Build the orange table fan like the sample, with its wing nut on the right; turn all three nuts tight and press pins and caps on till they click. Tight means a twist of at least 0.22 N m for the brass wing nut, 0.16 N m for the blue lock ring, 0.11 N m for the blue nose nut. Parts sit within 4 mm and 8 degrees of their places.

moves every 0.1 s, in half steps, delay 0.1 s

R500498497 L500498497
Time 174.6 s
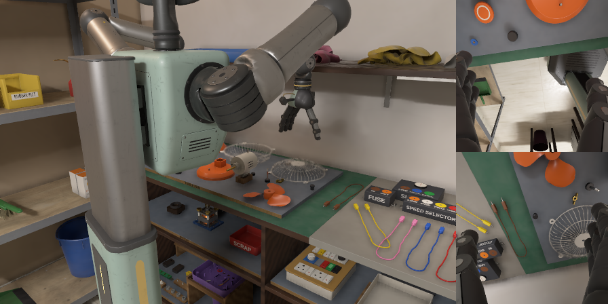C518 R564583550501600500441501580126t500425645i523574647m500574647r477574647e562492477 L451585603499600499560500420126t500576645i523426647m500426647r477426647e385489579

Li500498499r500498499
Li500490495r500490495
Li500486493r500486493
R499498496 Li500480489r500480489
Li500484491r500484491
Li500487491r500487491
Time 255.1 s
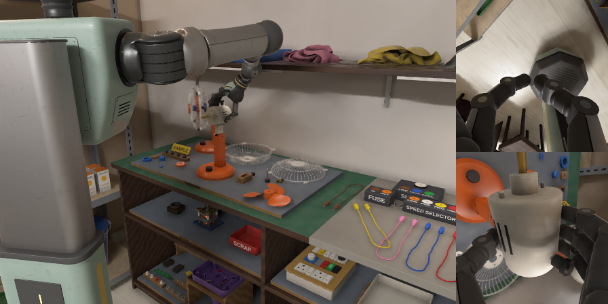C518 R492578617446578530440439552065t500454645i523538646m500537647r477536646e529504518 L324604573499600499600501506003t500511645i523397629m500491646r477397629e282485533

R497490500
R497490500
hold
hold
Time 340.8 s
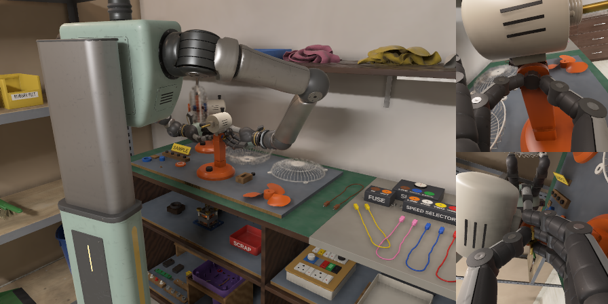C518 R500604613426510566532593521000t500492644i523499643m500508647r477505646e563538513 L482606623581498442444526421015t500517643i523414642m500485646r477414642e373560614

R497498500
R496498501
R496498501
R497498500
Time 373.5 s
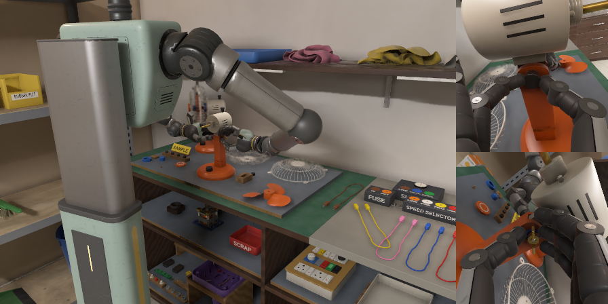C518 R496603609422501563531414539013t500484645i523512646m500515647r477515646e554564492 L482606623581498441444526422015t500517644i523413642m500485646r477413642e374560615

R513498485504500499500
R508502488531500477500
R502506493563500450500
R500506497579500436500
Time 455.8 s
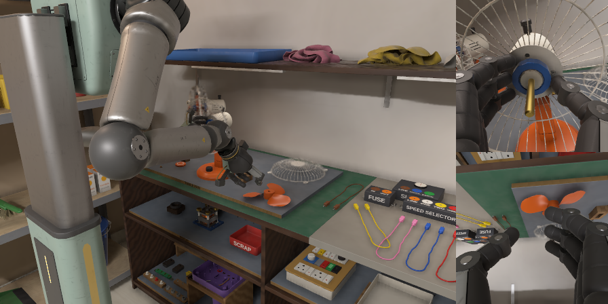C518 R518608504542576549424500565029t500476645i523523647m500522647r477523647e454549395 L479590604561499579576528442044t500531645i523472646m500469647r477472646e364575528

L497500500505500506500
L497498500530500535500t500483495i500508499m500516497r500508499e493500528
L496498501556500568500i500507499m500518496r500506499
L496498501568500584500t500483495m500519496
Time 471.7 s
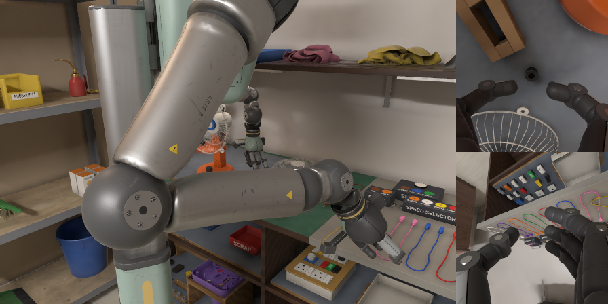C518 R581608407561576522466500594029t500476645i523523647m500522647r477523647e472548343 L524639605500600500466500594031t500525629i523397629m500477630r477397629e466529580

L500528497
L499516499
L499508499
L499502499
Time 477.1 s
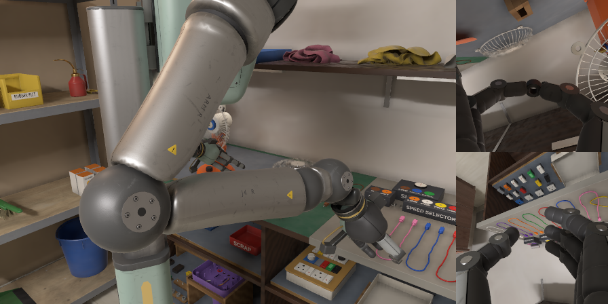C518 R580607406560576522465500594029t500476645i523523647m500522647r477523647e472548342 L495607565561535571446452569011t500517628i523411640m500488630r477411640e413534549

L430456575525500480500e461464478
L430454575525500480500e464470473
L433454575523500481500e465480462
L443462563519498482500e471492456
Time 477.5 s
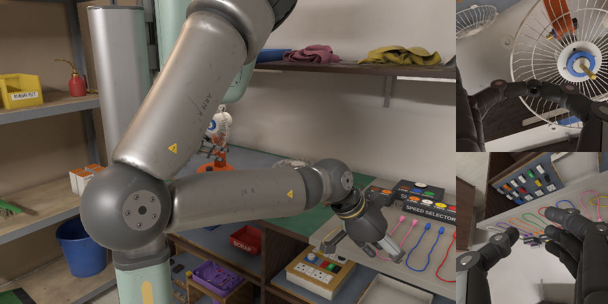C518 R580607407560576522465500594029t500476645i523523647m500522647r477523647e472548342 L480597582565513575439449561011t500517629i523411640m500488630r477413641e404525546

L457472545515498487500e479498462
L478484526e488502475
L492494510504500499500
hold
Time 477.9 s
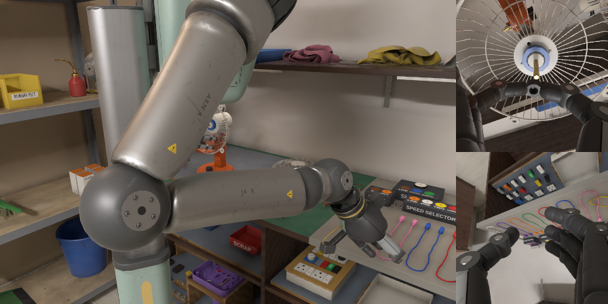C518 R580607407561576522465500594029t500476645i523523647m500522647r477523647e472548342 L470590592565498576434449556011t500517629i523411640m500488630r477413642e399524538

L503500500500498500500
hold
hold
hold
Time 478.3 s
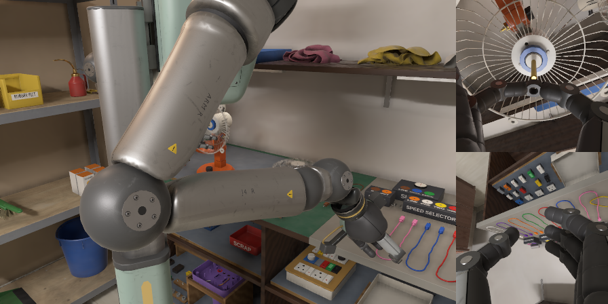C518 R580607407560576522465500594029t500476645i523523647m500522647r477523647e472548342 L470590593565498576434449555011t500517629i523411640m500488630r477413642e399524538

hold
R503500500 L504498499
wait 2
L507500507499500501500
L512500516497500503500e498492504
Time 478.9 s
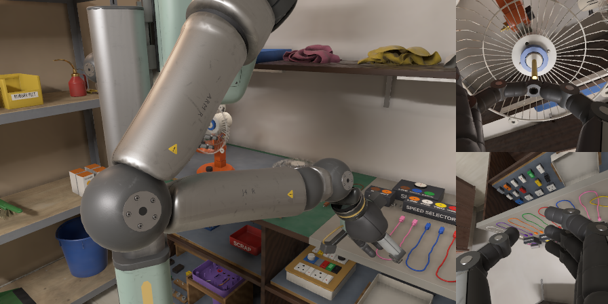C518 R580607407560576522465500594029t500476645i523523647m500522647r477523647e472548342 L471590593565498576434449555011t500517629i523411640m500488630r477413642e399524538

L512500516e496494496
L509498510499500501500e495498491
L508498509e496500493
L507498507e496502490
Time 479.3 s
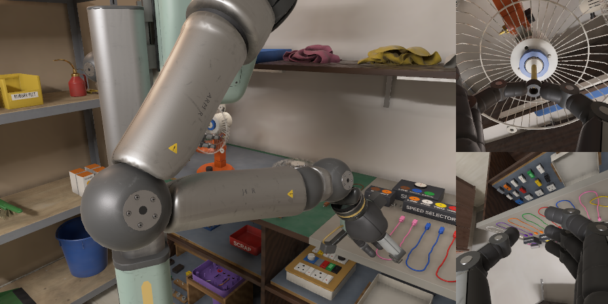C518 R580607407560576522465500594029t500476645i523523647m500522647r477523647e472548342 L473590596565500576435449556011t500517629i523411640m500488630r477413642e399523538

L507498505e496502487
L506500503e496504487
hold
hold
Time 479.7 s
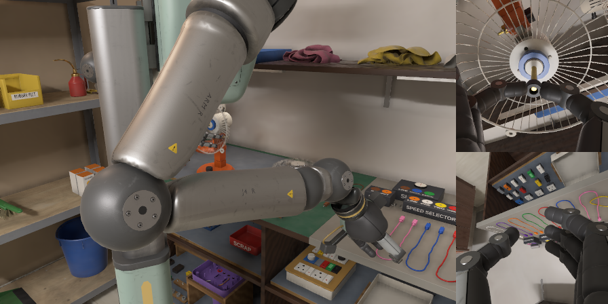C518 R580607407560576522465500594029t500476645i523523647m500522647r477523647e472548342 L474590597565500576435449556011t500517629i523411640m500488630r477413642e398524535

hold
L506500503
L507500507500498500500
L508500509
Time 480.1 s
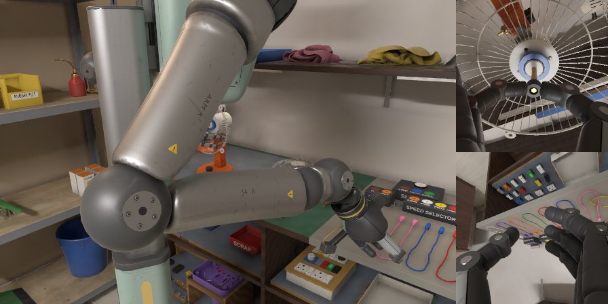C518 R580607407561576522465500594029t500476645i523523647m500522647r477523647e472548342 L475590598565500576434449556011t500517629i523411640m500488630r477413642e398524535

L508500506500498500500
L506500503
hold
hold
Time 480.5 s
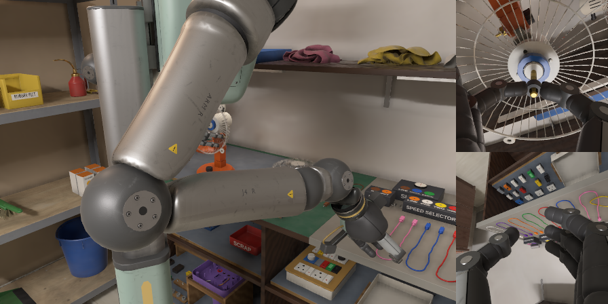C518 R580607407560576522465500594029t500476645i523523647m500522647r477523647e472548342 L475590599564500577434449555011t500517629i523411640m500488630r477413642e399525536

Lt500493497m500512493
Lt500497499m500505498
Lt500501500m500500501r500499500
Lm500499500
Lt500501500
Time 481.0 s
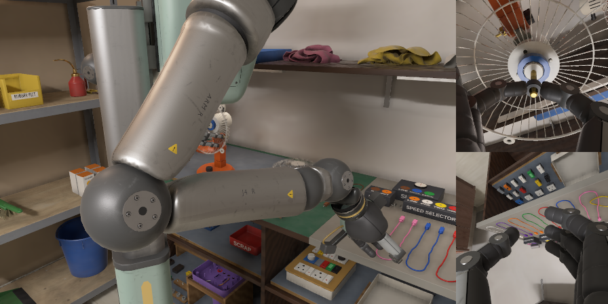C518 R580607407560576522465500594029t500476645i523523647m500522647r477523647e472548342 L475590599564500577434449555013t500518629i523411640m500487631r477413642e399525536

Lt500501500m500499499
Lt500503499m500498499r500501501
Lt500507500i500496497m500492500r500496498
Lt500509501i500494496m500490500r500491493
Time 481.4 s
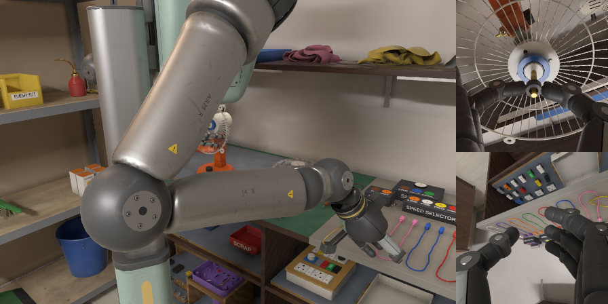C518 R580607407560576522465500594029t500476645i523523647m500522647r477523647e472548342 L475590599564500577434449555017t500520629i523411640m500486630r477413641e399525536

Lt500505500i500495496m500492500r500493495
Lt500501500i500491492m500496500r500489491
Li500491493r500489491
Li500492493r500491493
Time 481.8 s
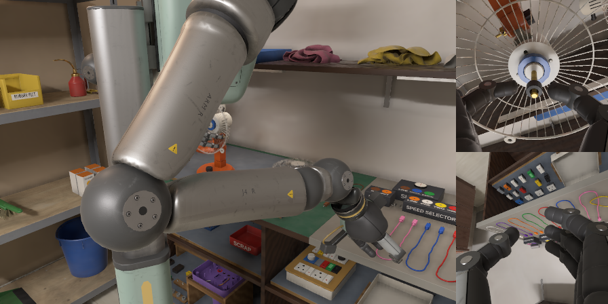C518 R580607407560576522465500594029t500476645i523523647m500522647r477523647e472548342 L475590599564500577434449555031t500526629i523406636m500477630r477408638e399525536

Li500495496
hold
Lr500497497
Li500499499
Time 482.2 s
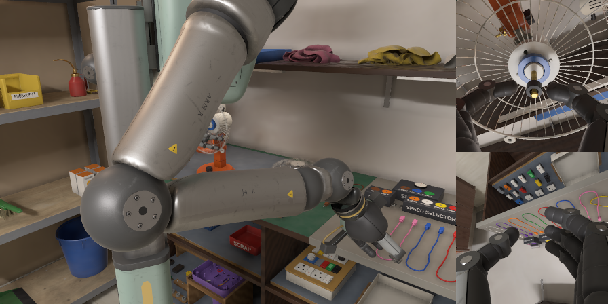C518 R580607407560576522465500594029t500476645i523523647m500522647r477523647e472548342 L475590599564500577434449555030t500525629i523398630m500477630r477399631e399525536

hold
L496500493
L488500484e490500477
L477498469e482498457
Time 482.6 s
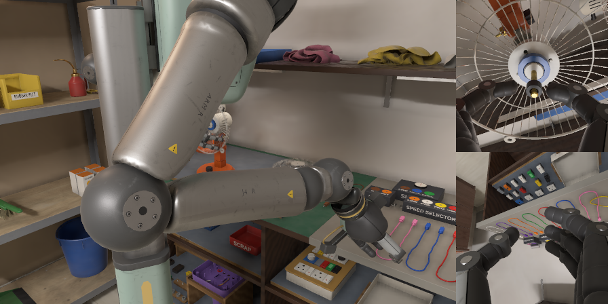C518 R580607407560576522465500594029t500476645i523523647m500522647r477523647e472548342 L475590599564500577434449555030t500525629i523397629m500477630r477398629e398525535

L467498457e488490481
L469498458e499490511
L479500471e505494520
L489500485e505500512
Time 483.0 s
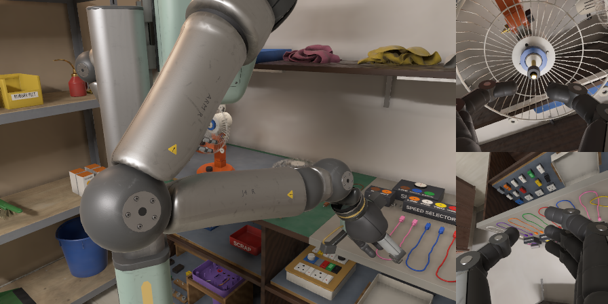C518 R580607406561576522465500594029t500476645i523523647m500522647r477523647e472548342 L469590591564500577434449555030t500525629i523397629m500477630r477397629e396523532

L496500496
hold
L501498499
hold
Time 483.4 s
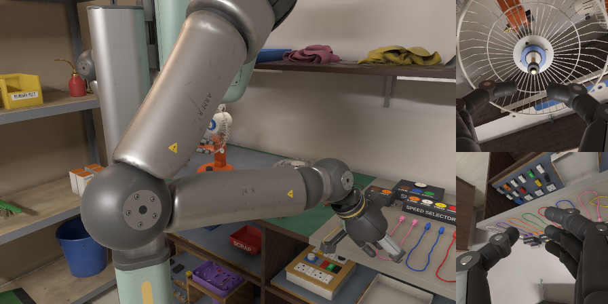C518 R580607407560576522465500594029t500476645i523523647m500522647r477523647e472548342 L467590589564500577434449555030t500525629i523397629m500477630r477397629e397523533

hold
Lt500501502m500498502
Lt500511510m500489510
Lt500526517m500471517
Lt500543515m500457514
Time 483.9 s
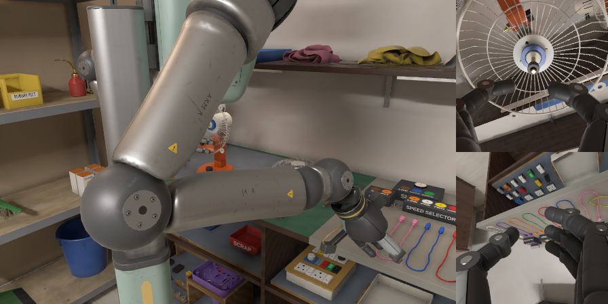C518 R580607407561576522465500594029t500476645i523523647m500522647r477523647e472548342 L467590589564500577434449555049t500533637i523397629m500466640r477397629e397523533

Lt500539509m500461507
Lt500529501m500474500
Lt500516498
Lt500507498
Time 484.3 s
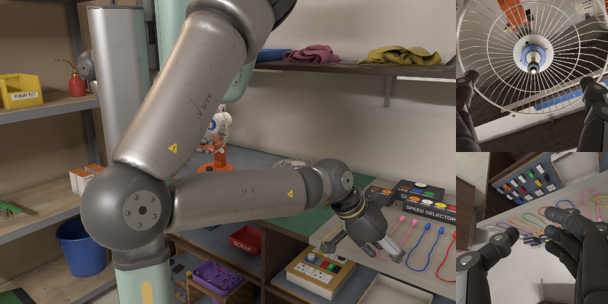C518 R580607407561576522465500594029t500476645i523523647m500522647r477523647e472548342 L467590589564500577434449555126t500571647i523397629m500428647r477397629e397523533

hold
L506504495499500501500t500498499m500504500e502500509
L512514486493500507500t500494499m500508500e507494526
L522526474485500516500t500491499m500510500e512488540
L532542460476500524500t500490500m500511500e515482546
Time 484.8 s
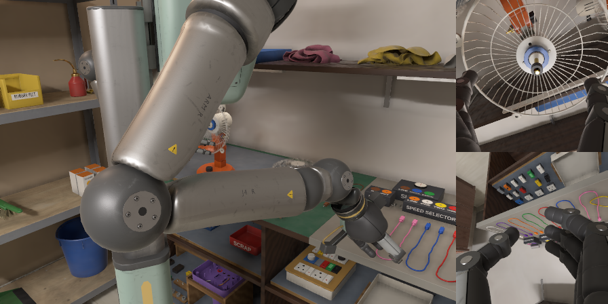C518 R580607407561576522465500594029t500476645i523523647m500522647r477523647e472548342 L469593587564505577436449557122t500571645i523397629m500431647r477397629e398521538

L539552451472500528500t500490500m500511500e515484543
L542554448470502530500t500491500m500511500
L543552450468502530500t500493500m500511500
L545550451468502530500t500494500m500511500
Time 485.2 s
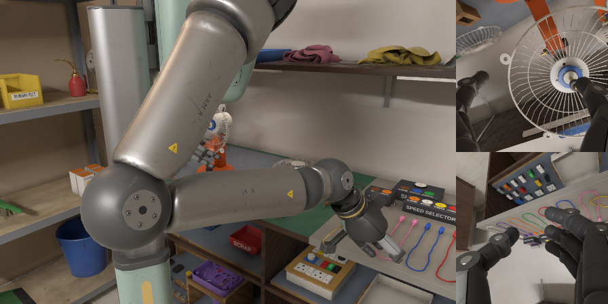C518 R580607407560576522465500594029t500476645i523523647m500522647r477523647e472548342 L475603578561530574445449566101t500561645i523397629m500443647r477397629e401520544

L549548453469502528500t500494500m500512500e524504535
L556542457469502528500t500493500m500512500e541510554
L563536462468504530500t500492500m500512500e559508571
L569526466468504530500t500491500m500511500e562502571
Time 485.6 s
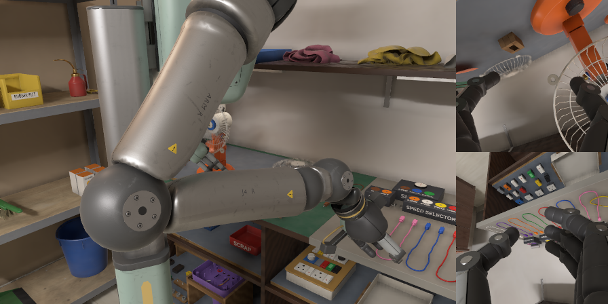C518 R580607407561576522465500594029t500476645i523523647m500522647r477523647e472548342 L487615567550561561458456579079t500554645i523397629m500458647r477397629e409521556

L571518471469502528500t500491500m500505500e558500561
L568512476473502524500t500491499m500504500e557494556
L562508479476504522500t500491499e568478568
L555506483479502519500t500491500m500502500e571468568
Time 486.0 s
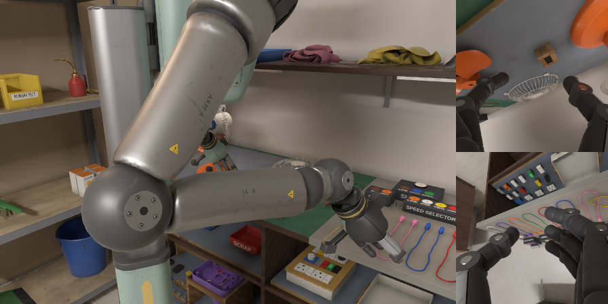C518 R580607407560576522465500594029t500476645i523523647m500522647r477523647e472548342 L500619561539579547466465587063t500546645i523397629m500465647r477397629e418522564

L543504488484502515500t500496500e557472551
L533504489485502511500t500495500e534484528
L529506487485500511500t500499500m500501500e526504514
L527506488487500512500t500495499i500502502m500508498r500502502e521528500
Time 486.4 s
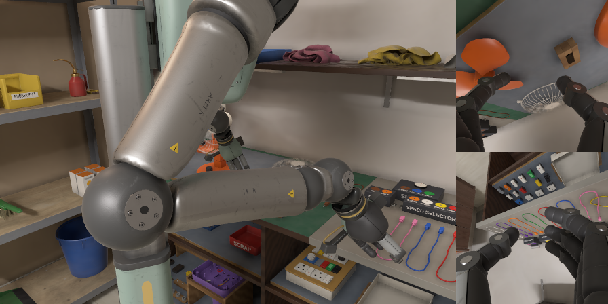C518 R581607407560577522465500594029t500476645i523523647m500522647r477523647e472548342 L511621557529589535472473592054t500538645i523397629m500466647r477397629e431518575

L530506489487502512500t500498500i500500501m500501500r500499500e523548490
L533506486484502512500t500497500m500504500r500500501e532564482
L536506486482502513500m500496501r500500499e547568484
L539508486484502515500e560568486
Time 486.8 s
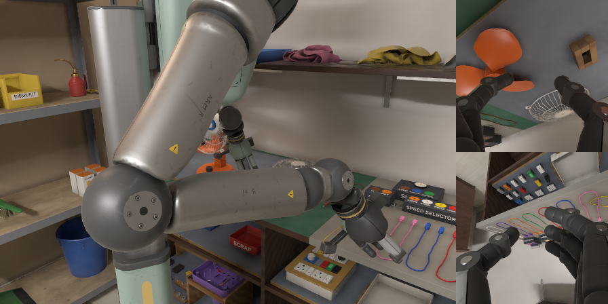C518 R580607407560576522465500594029t500476645i523523647m500522647r477523647e472548342 L518622555522594526474479594048t500536645i523398630m500470646r477398630e438530572

L539508486484502515500i500499499m500497500r500499499
L545508484481502518500
L550508481479504519500
L553508478479504519500e603528503
